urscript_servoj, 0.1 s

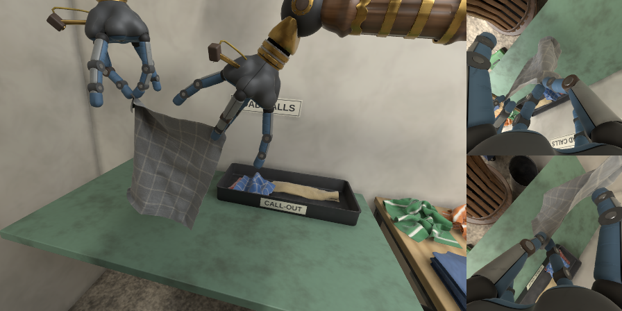R joints 58 80 -98 140 82 -61 81, 448 -39 342, 1 53 -85, 100 0 1, 0, tips 0 -7 182, 116 0 177, 0 12 184, -116 0 177. L joints 61 89 -83 143 93 -88 -5, 446 180 412, 5 -12 -99, -5 99 -12, 0, tips 0 9 177, 116 0 177, 1 -11 176, -115 0 177. Torso joints 479. Base. Camera -42 -196 485, 90 22 -36, 26 -96 6
servoj([1.0164, 1.3886, -1.7070, 2.4454, 1.4227, -1.0669, 1.4107]) # right
rq_move(255) # right
set_thumb([0.000, -0.007, 0.182]) # right
set_index([0.116, 0.000, 0.177]) # right
set_middle([0.000, 0.012, 0.184]) # right
set_ring([-0.116, 0.000, 0.177]) # right
servoj([1.0714, 1.5493, -1.4448, 2.5010, 1.6248, -1.5405, -0.0870]) # left
rq_move(255) # left
set_thumb([0.000, 0.009, 0.177]) # left
set_index([0.116, 0.000, 0.177]) # left
set_middle([0.001, -0.011, 0.176]) # left
set_ring([-0.115, 0.000, 0.177]) # left
set_torso([0.479])
set_base([0.000, 0.000, 0.0000])

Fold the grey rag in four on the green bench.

servoj([0.9556, 1.4632, -1.6681, 2.4685, 1.4512, -1.1256, 1.5009]) # right
set_thumb([0.000, 0.009, 0.173]) # right
set_middle([0.000, -0.013, 0.171]) # right
servoj([1.0665, 1.5559, -1.4827, 2.5125, 1.6115, -1.5421, -0.0533]) # left
set_thumb([0.000, 0.001, 0.173]) # left
set_middle([0.000, -0.001, 0.171]) # left
set_base([0.000, 0.000, -0.0004])
